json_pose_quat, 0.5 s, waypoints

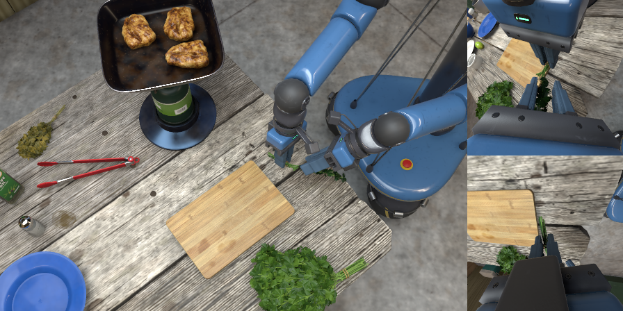R 645 160 95, 13 22 -97, -90 -39 -21, 12. L 594 206 114, 71 -19 -68, -65 -55 -53, 31. Camera 902 570 1203, -12 -39 -91, -93 37 -4
{"right": {"position": [0.645, 0.160, 0.095], "rotation": [0.129, -0.832, 0.539, 0.006], "gripper": 0.012}, "left": {"position": [0.594, 0.206, 0.114], "rotation": [0.105, -0.789, 0.464, -0.388], "gripper": 0.031}}

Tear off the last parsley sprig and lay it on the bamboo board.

{"right": {"gripper": 0.010}, "left": {"gripper": 0.024}}
